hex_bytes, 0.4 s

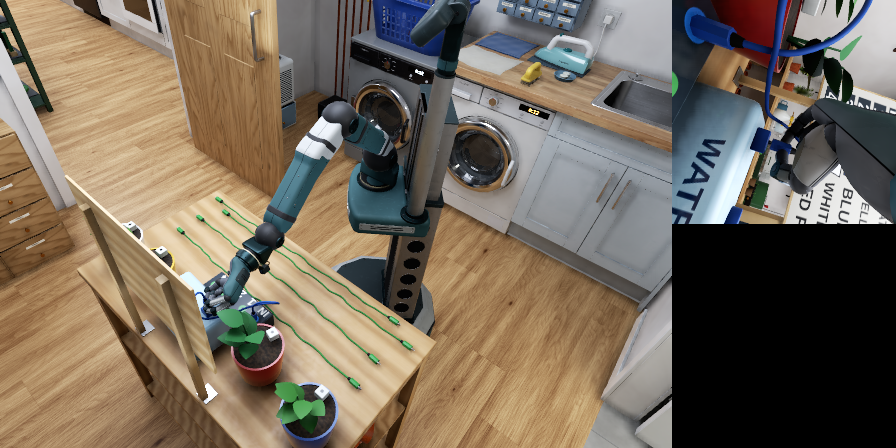R -290 895 651, -88 41 -24, 20 -14 -97, 2, tips 16 34 106, 19 57 108, 6 45 63. Base. Camera 1038, 3 69 73, 100 -4 0

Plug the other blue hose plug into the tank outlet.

84D7EE8227FC7FA82AFFF800800800800800800800800800800800800
